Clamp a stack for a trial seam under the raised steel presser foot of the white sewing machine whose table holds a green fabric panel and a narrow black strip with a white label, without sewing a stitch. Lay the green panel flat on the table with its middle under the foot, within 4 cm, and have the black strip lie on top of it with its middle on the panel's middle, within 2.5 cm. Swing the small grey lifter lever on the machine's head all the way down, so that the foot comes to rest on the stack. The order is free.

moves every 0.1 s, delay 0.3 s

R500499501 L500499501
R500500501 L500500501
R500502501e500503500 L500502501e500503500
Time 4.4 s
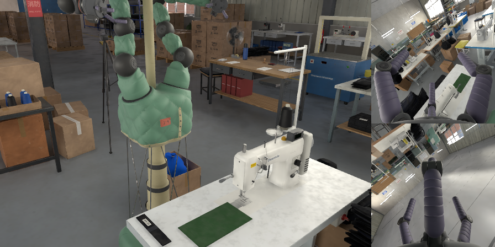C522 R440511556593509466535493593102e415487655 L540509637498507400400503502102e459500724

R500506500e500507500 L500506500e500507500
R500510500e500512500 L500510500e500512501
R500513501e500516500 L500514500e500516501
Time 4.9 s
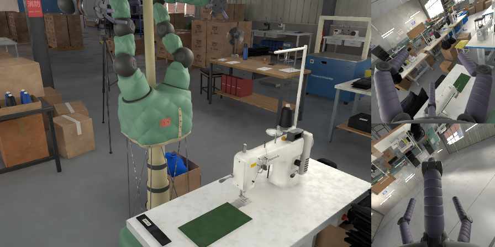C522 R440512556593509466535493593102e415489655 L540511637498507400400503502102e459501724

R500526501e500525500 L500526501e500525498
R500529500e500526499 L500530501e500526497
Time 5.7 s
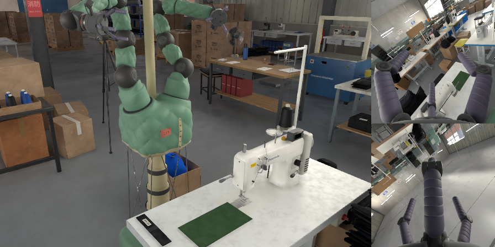C522 R440530555594509466535493593102e416505655 L540528637498507400400503502102e459518723

R500525501e500527500 L500525500e500527500
R500523501e500526500 L500524501e500526500
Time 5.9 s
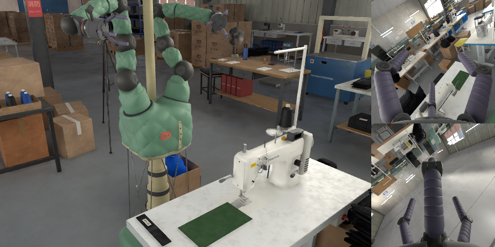C522 R440534556593509466535493593102e415510655 L540533637498507400400503502102e459522723

R500524500e500526500 L500524501e500526501
R500526501e499527500 L500526501e500526500
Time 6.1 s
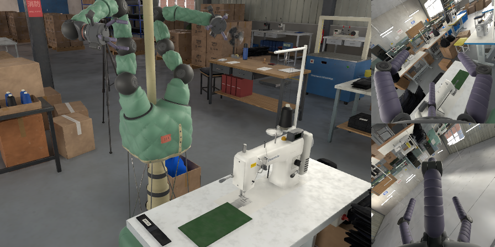C522 R440539556593509466535493593102e416514655 L540537637498507400400503502102e459526722

R500527500e500528500 L500526500e500528500
R500525501e500526500 L501526500e500526500
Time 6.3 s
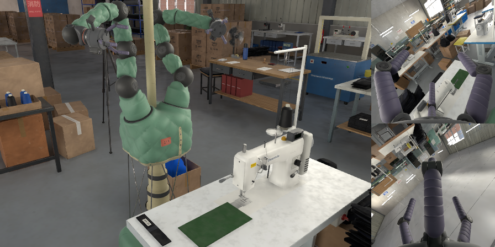C522 R440543556594509466535493593102e416518655 L540541637498507400400503502102e459531723

R500524501e500526500 L500524501e500527500
R500526501e500526500 L500526501e500526499
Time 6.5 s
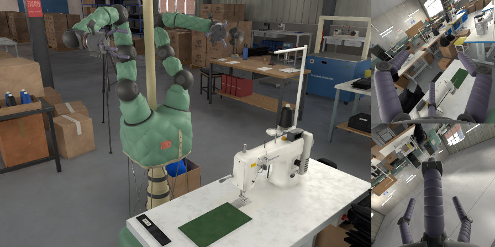C522 R440547556593509466535493593102e416523655 L540546637498507400400503502102e459535723

R500526500e500527500 L500526501e500527499
R500526500e500527500 L500526500e500527500
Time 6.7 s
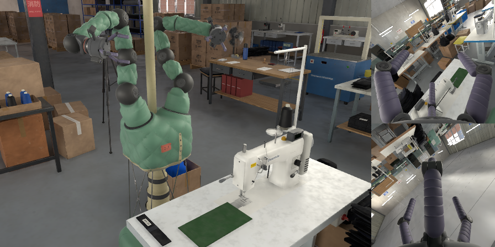C522 R440552556594509466535493593102e416527655 L540550637498507400400503502102e459540723

R500525500e500526500 L500525500e500526500
R500523501e500525500 L500523500e500525501
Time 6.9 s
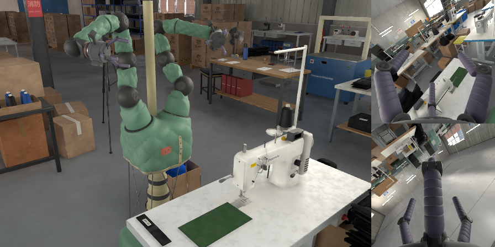C522 R440556556593509466535493593102e416532655 L540555637498507400400503502102e459544722

R500522501e500524500 L500523501e500524500
R500523501e500525501 L500523501e500525500
